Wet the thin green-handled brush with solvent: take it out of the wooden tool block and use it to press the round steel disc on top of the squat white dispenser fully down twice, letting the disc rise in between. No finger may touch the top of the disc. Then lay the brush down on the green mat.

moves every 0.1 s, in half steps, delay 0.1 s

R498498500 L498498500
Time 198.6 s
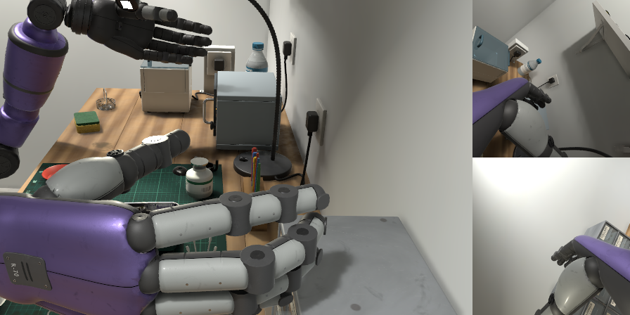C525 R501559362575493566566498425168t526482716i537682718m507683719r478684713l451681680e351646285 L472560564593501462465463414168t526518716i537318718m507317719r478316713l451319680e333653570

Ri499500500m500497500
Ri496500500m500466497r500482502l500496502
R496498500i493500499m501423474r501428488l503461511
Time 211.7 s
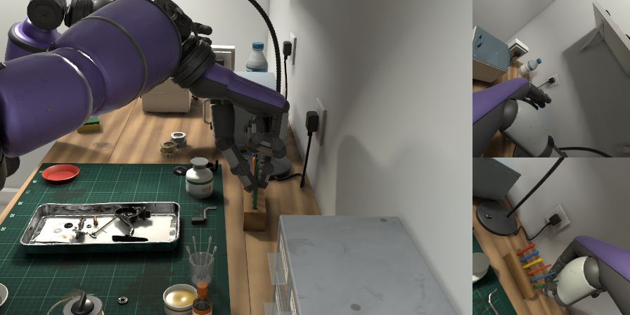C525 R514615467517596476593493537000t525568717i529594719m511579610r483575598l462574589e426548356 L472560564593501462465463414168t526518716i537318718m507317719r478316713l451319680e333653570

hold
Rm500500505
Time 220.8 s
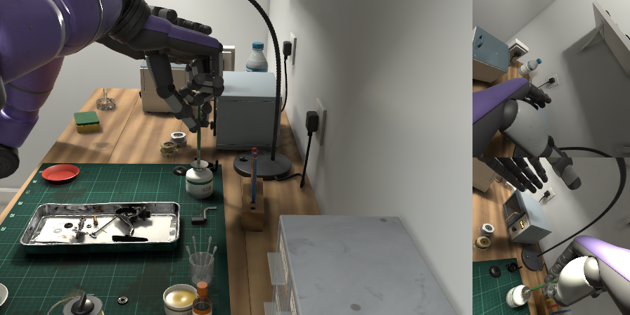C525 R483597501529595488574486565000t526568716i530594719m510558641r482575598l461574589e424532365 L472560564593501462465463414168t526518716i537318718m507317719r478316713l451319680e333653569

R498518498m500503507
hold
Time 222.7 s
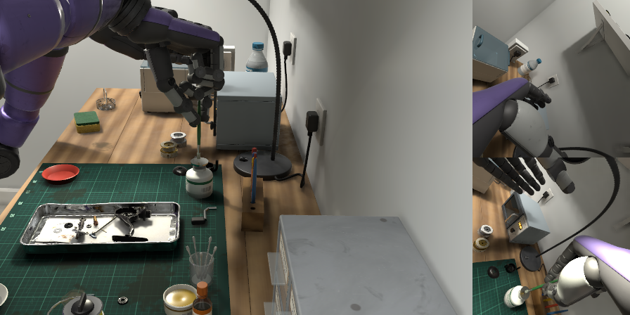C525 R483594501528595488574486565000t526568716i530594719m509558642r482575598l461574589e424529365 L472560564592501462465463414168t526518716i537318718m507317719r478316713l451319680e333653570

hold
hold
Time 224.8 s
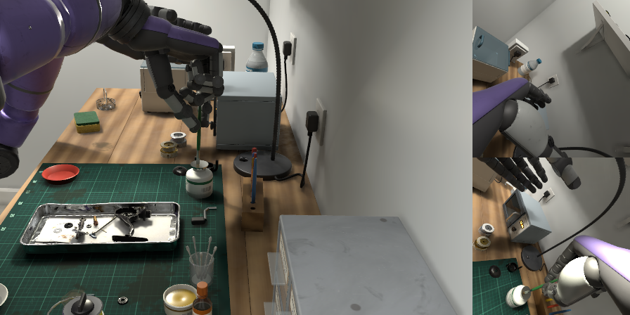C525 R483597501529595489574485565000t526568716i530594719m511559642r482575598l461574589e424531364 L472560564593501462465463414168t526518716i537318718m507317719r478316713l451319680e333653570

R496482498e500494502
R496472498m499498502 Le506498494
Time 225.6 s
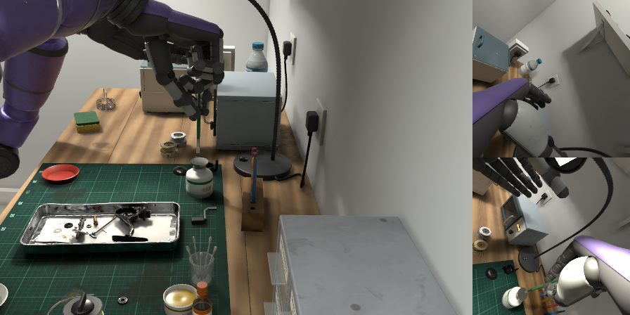C525 R483591501528595488574486565000t527568716i530594719m509557642r482575598l461574589e424526365 L472560564592501462465463414168t526518716i537318718m507317719r478316713l451319680e333653570

R488496497498496498500t501509498i501490497m502517486r500496514l502495512
R482500497494494496500t502518494i503480492m501511485r500499505l501498504
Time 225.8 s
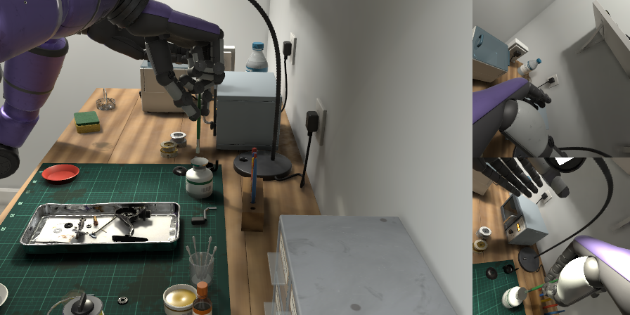C525 R483590501528595488574486566000t526567717i529595719m511566636r482571608l463570598e424526364 L472560564593501462465463414168t526519716i537318718m507317719r478316713l451319680e333652570

R468500495490490492500t504523492i504477491m500501491r500501495l501501496
R452498496487484487500m500499494l501501496
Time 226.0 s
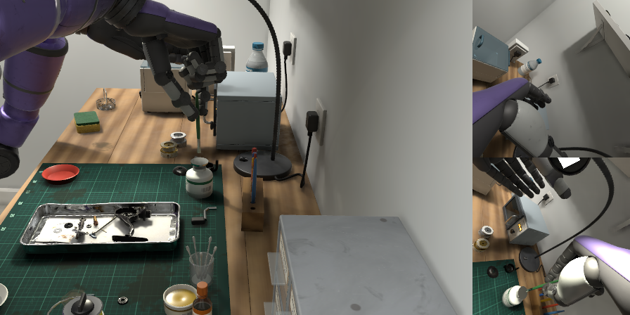C525 R481591500531594487572486568000t525568717i529594719m511573627r482571609l463569599e424525364 L472560564592501462465463414168t526518716i537318718m507317719r478316713l451319680e333652570

R438498493483480485500m500500494r500501495l501501496
R434500491479478485500m500500494r500501495l501501496
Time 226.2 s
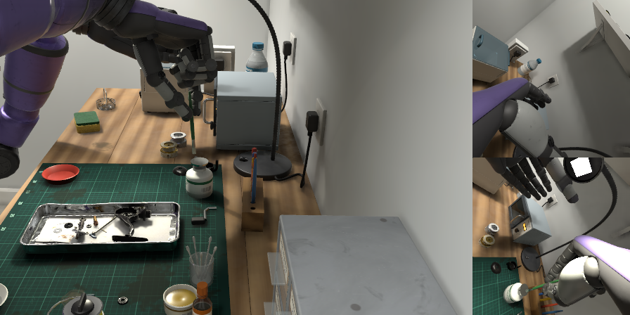C525 R474590499539590484564486576000t525568717i529594719m511572622r483572606l463570596e423523363 L472560564592501462465463414168t526518716i537318718m507317719r478316713l451319680e333653570

R436510491477478485500m500500494r500501495l500501496
R440520491479480487500m500500495r500501495l500501496
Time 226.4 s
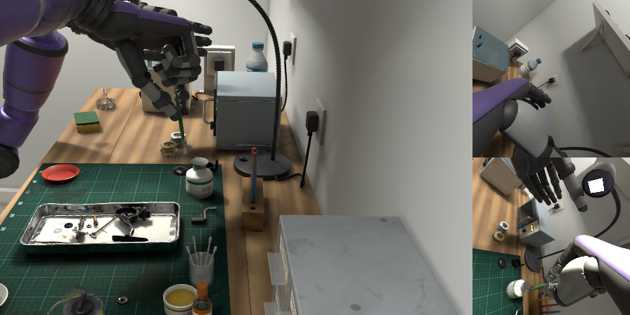C525 R469590498546587481558487580000t525568717i529594719m511572619r483572603l463571593e423520363 L472560564592501462465463414168t526518716i537318718m507317719r478316713l451319680e333653570

R446538491480482491500m500501496r499502496l500501497e506540508
R454550492482484491500e510564506
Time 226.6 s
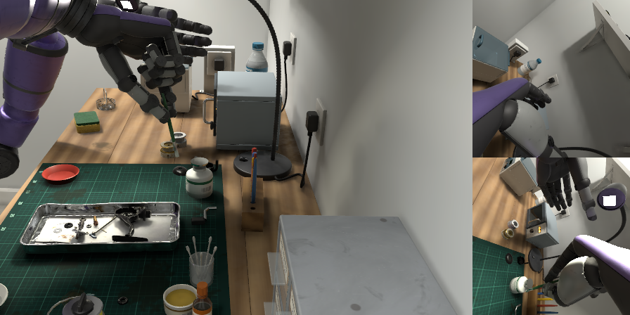C525 R463593497552583479551490586000t525568717i529594719m511572616r483572600l462572591e423522363 L472560564592501462465463414168t526518716i537318718m507317719r478316713l451319680e333653570

R458566492484486493500m500502497r499503498l500501499e512586505 Le512500497
R460570494484488493500e510608506
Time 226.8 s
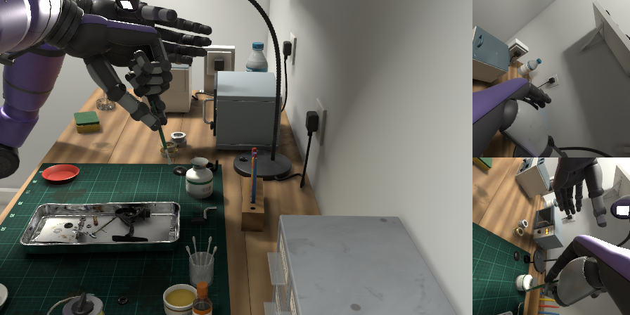C525 R458601496558578477544494590000t525568717i529594719m511574614r482574598l462572590e424530364 L472560564593501462465463414168t526518716i537318718m507317719r478316713l451319680e333653570

R458570498486488491500m500502498e506616506
R458566500488490491500m500503498e500610508
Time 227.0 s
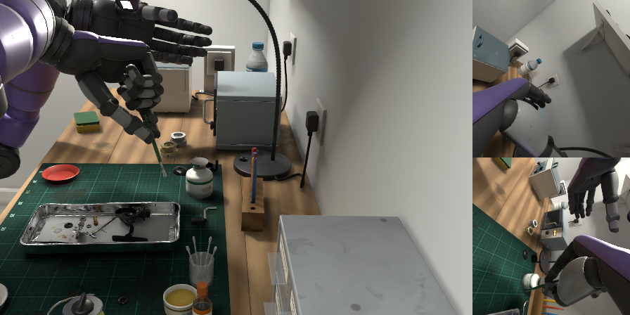C525 R454608495562575477539496592000t525568717i529594719m511575612r482575598l461573589e425542365 L472560564592501462465463414168t526518716i537318718m507317719r478316713l451319680e333652570

R456556508490492496500e495580516
R453546514492494498500m500503498e491570522
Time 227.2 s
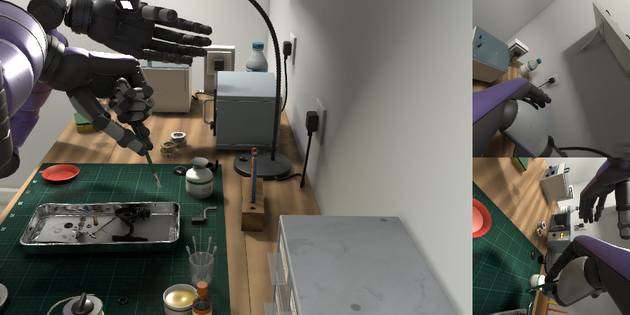C525 R451613496564573477537498593000t525568717i529594719m512577611r482575598l461573589e425550367 L472560564592501462465463414168t526518716i537318718m507317719r478316713l451319680e333652570

R451536520e487576527
R451532524498500500500e487564527
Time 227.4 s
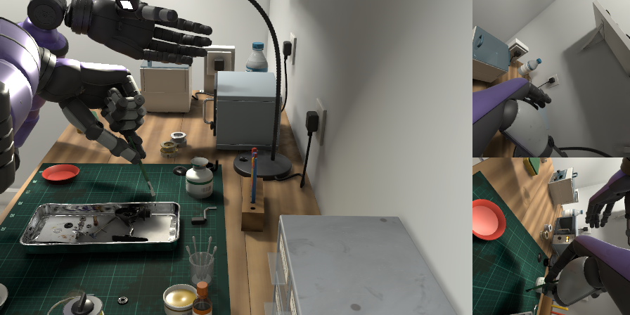C525 R446618497565572476535500594000t525568717i529594719m512579610r482575598l461573589e423558370 L472560564593501462465463414168t526518716i537318718m507317719r478316713l451319680e333652570

R457532522e485560525
R463532520e483570517
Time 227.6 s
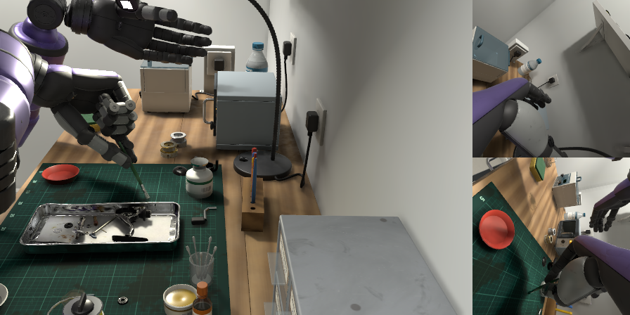C525 R441621500565572476535500594000t525568717i529594719m512579610r482575598l461573589e421564374 L472560564593501462465463414168t526518716i537318718m507317719r478316713l451319680e333653570

R469532515e485556511
R473532511e490538506
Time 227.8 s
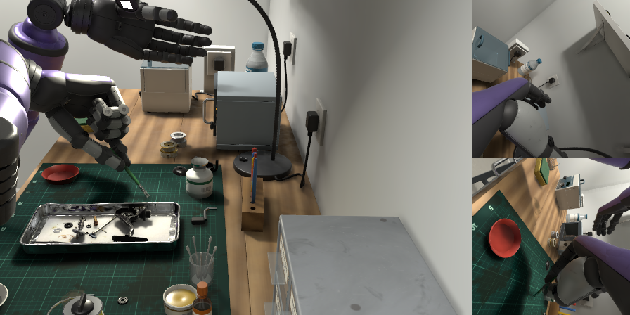C525 R437625502565572476535500594000t525568717i529594719m512579610r482575598l461573589e419570377 L472560564593501462465463414168t526518716i537318718m507317719r478316713l451319680e333652570

R479528511e488548499
R484526509e484564495
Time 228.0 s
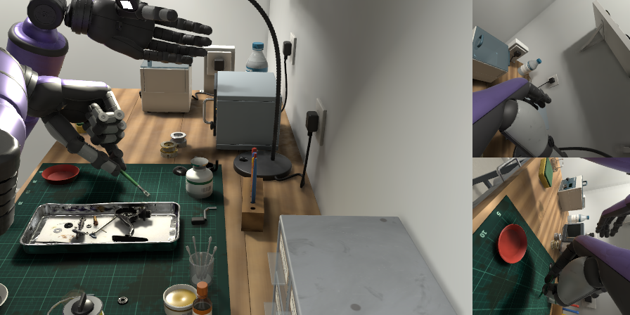C525 R435629504565572475535500594000t525568717i529594719m512579610r482575598l461573589e418574378 L472560564593501462465463414168t526518716i537318718m507317719r478316713l451319680e333652570

R488524505e488550493
R488520503
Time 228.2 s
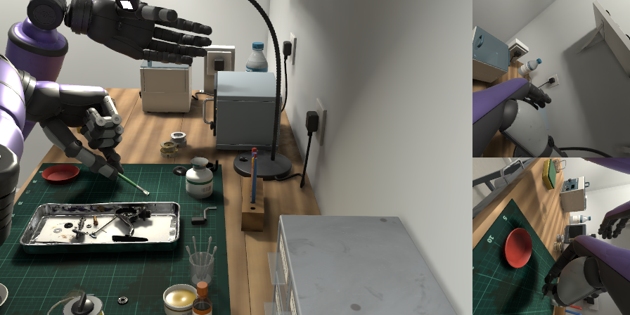C525 R434631504565572475535501594000t525568717i529594719m512579610r482575598l461573589e416579379 L472560564592501462465463414168t526518716i537318718m507317719r478316713l451319680e333652570

R490512504
R494506502
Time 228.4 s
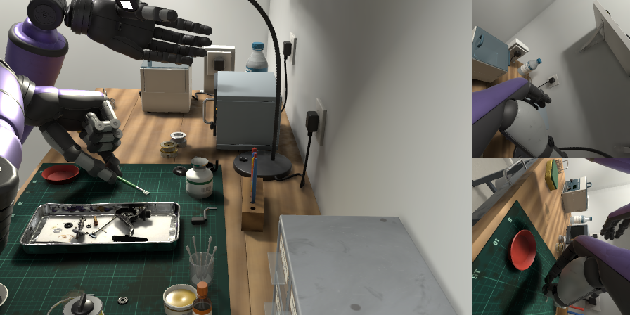C525 R433634505565572475535501594000t525568717i529594719m512579610r482575598l461573589e416581380 L472560564593501462465463414168t526518716i537318718m507317719r478316713l451319680e333653570

hold
hold
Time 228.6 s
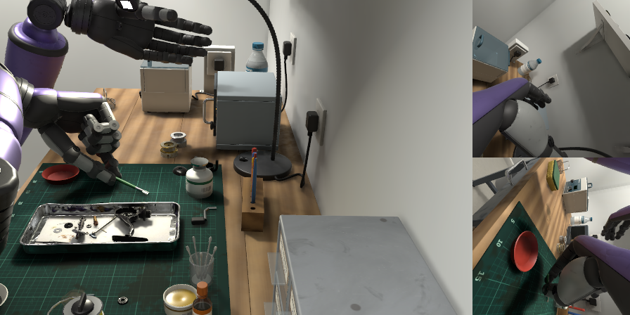C525 R432634505565572475535500594000t525568717i529594719m512579610r482575598l461573589e415581380 L472560564593501462465463414168t526518716i537318718m507317719r478316713l451319680e333652570

hold
Rt504517495i502484494
Rt502506498i501494498
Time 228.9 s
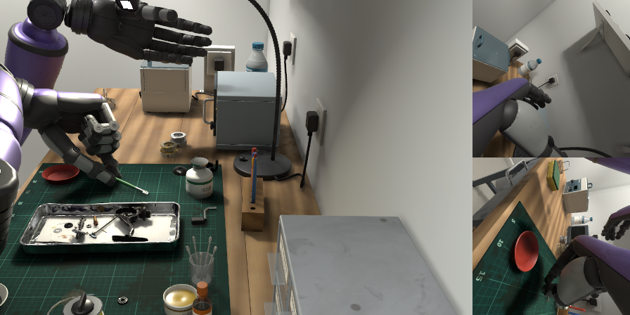C525 R432634505565572476535500594000t525568717i529594719m512579610r482575598l461573589e415581380 L472560564593501462465463414168t526518716i537318718m507317719r478316713l451319680e333653570

Rt500499500i500501500l500500501
Rt500498500i500502500l500500501
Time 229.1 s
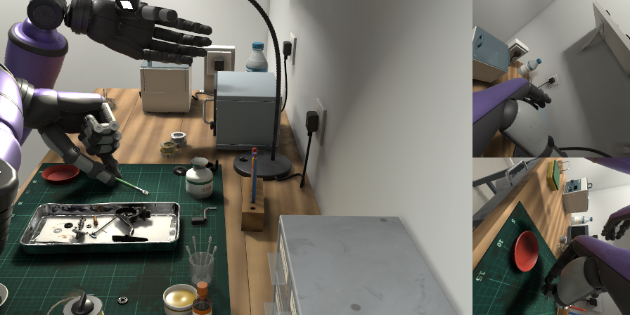C525 R432634505565572476535500594000t525567717i529595719m512579610r482575598l461573589e415581379 L472560564593501462465463414168t526518716i537318718m507317719r478316713l451319680e333653570

Rt500497500i500503500l501500500
Rt500496500i499504500l501500500
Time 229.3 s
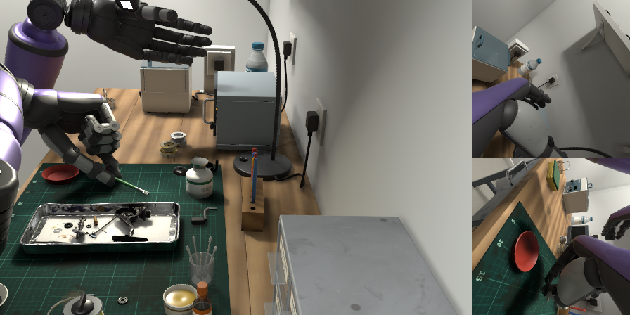C525 R432634505565572476535500594000t524565717i529596719m512579610r482575598l460573590e416581379 L472560564593501462465463414168t526518716i537318718m507317719r478316713l451319680e333653570

Rt501487500i498514500m500496506r501496505l502497506
Rt501480500i498516500m500499506r501495507l501499506
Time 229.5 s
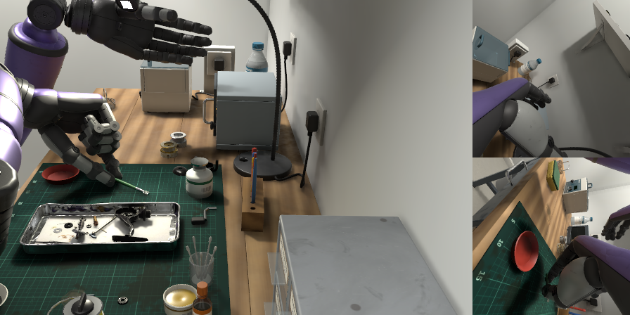C525 R432634505565572476535500594000t524563717i529599719m512579610r482575598l461573590e416581379 L472560564593501462465463414168t526518716i537318718m507317719r478316713l451319680e333653570

Rt501482501i498517500m499498513r500499508l501498506
Rt501490501i499513501m499499508r500499506
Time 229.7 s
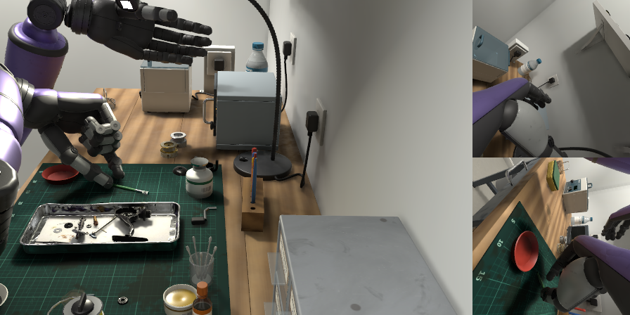C525 R432634505565572476535500594019t525549717i527611719m512577616r483571604l461571595e416581379 L472560564593501462465463414168t526518716i537318718m507317719r478316713l451319680e333653570

Ri499508500m500500504l500500503
Rm500500504r500500504l501500503
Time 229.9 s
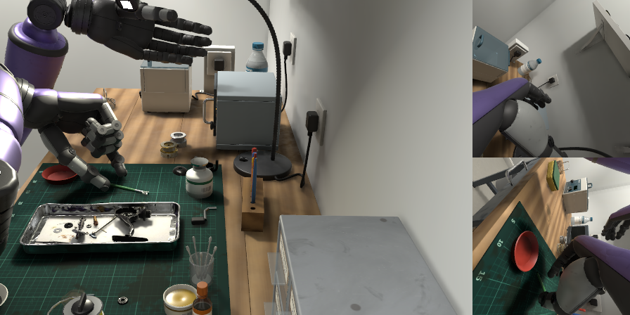C525 R432634505565572476535500594028t526543718i527620720m511576623r483571608l462570597e416581379 L472560564593501462465463414168t526518716i537318718m507317719r478316713l451319680e333653570

Rr500500504l501500503
Rm500500504r500500504l501500503
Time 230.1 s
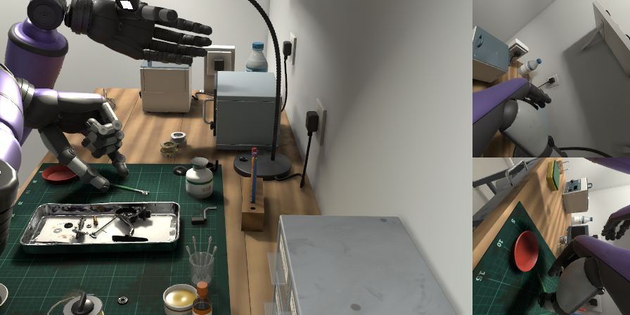C525 R432634505565572476535500594030t526543718i526622719m511576625r483571611l462570600e416581379 L472560564593501462465463414168t526518716i537318718m507317719r478316713l451319680e333653570

Rm500500504r500500504l500500503
Rm500501504r500500503l500499502
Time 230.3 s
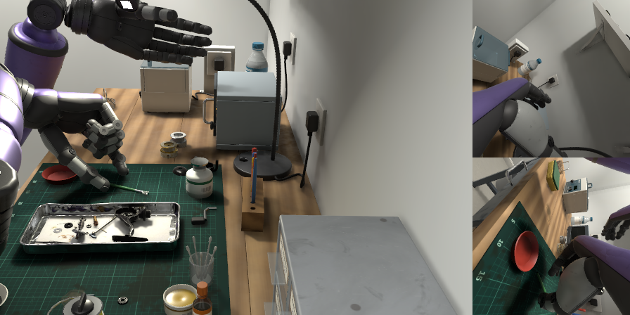C525 R432634505565572476535500594030t526543718i526622719m511576626r483571613l462570601e416581379 L472560564593501462465463414168t526518716i537318718m507317719r478316713l451319680e333653570

Rl501499502
Rl501499501
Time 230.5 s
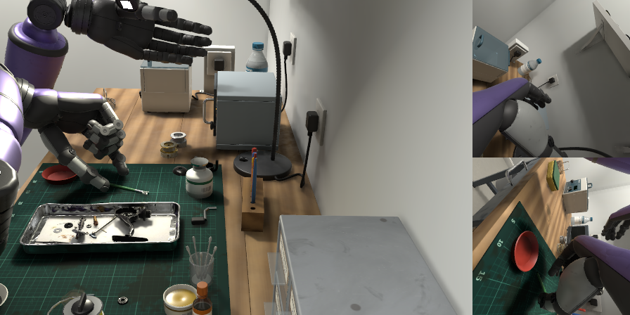C525 R432634505565572476535500594030t526543718i526622719m511576629r483571615l462569603e416581379 L472560564593501462465463414168t526518716i537318718m507317719r478316713l451319680e333653570

Rl501499501
hold
R498494500
R498482498
